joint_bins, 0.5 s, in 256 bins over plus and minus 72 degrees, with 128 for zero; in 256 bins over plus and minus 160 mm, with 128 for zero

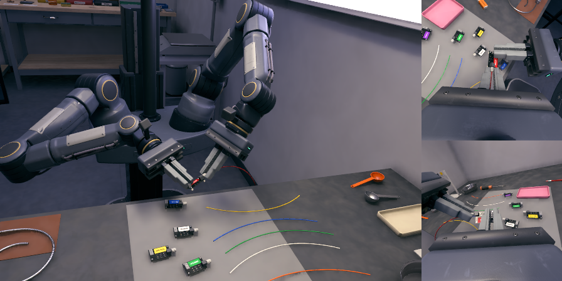R joints 49 93 84 126 14 -60 75, 555 -61 108, 90 38 -20, 34 -92 -21, 6. L joints -13 38 1 86 21 46 112, 548 -2 116, 14 -61 -78, -92 -36 12, 8. Torso joints 419. Camera 1119 -288 560, -78 39 -48, 41 91 8

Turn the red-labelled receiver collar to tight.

128 128 128 128 128 128 128 0 122 119 128 147 118 94 112 13 128
